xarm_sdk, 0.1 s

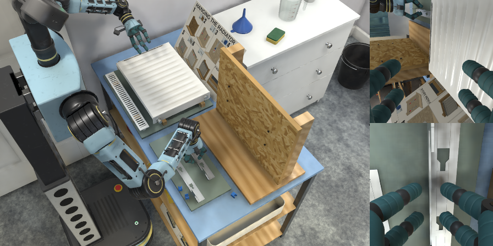R 434 -227 40, 10 0 -100, 100 0 10, 18, tips 19 -17 131, 19 17 131, -19 17 131, -19 -17 131. L 483 305 221, 8 -90 -44, -4 44 -90, 64, tips 19 40 131, 19 -40 131, -19 -40 131, -19 40 131. Base. Camera 3 -956 1415, 28 52 -80, 87 -50 -2
right.set_servo_cartesian([434.2, -227.3, 39.8, 174.3, -0.1, 89.7])
right.set_gripper_position(139)
right.move_thumb(18.6, -17.3, 131.4)
right.move_index(18.6, 17.2, 131.3)
right.move_middle(-18.6, 16.8, 131.1)
right.move_ring(-18.6, -16.7, 131.3)
left.set_servo_cartesian([482.7, 304.9, 220.8, -116.0, 0.0, -175.1])
left.set_gripper_position(484)
left.move_thumb(18.6, 40.0, 131.1)
left.move_index(18.6, -39.9, 131.4)
left.move_middle(-18.6, -39.8, 131.4)
left.move_ring(-18.6, 39.8, 131.4)
base.move(0.0, 0.0, 0.0)

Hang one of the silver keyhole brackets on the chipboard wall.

right.set_servo_cartesian([434.1, -226.9, 23.5, 173.9, -0.4, 89.8])
right.set_gripper_position(135)
right.move_thumb(18.6, -16.6, 131.6)
right.move_index(18.6, 16.7, 131.4)
right.move_middle(-18.6, 16.7, 131.4)
right.move_ring(-18.6, -16.9, 131.4)
left.set_servo_cartesian([482.5, 304.7, 220.9, -116.0, 0.1, -175.1])
left.set_gripper_position(486)
left.move_index(18.6, -40.1, 131.4)
left.move_middle(-18.6, -40.1, 131.4)
left.move_ring(-18.6, 40.0, 131.4)
base.move(0.0, 0.1, 0.0)
